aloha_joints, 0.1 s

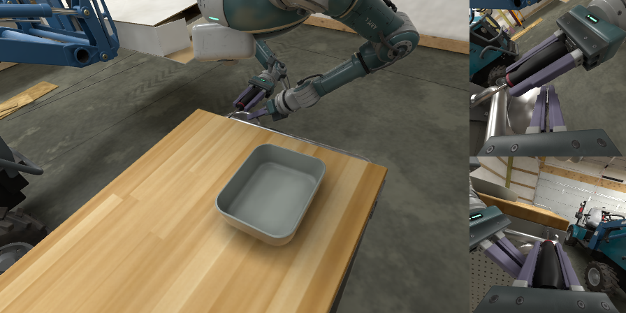R joints -31 25 -79 73 -132 -83 -59, 65 -42 898, 92 40 0, 39 -90 19, 30. L joints -57 16 -30 114 -125 23 -116, 34 -38 844, 31 -76 -57, -93 -12 -35, 4. Torso joints 638. Camera 419 609 1395, -30 -66 -69, -84 53 -14
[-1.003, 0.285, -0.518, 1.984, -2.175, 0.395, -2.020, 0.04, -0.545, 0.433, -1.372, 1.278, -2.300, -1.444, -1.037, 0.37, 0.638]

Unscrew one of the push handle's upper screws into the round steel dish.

[-1.002, 0.288, -0.521, 1.984, -2.172, 0.389, -2.026, 0.00, -0.498, 0.450, -1.462, 1.298, -2.229, -1.471, -0.549, 0.00, 0.638]
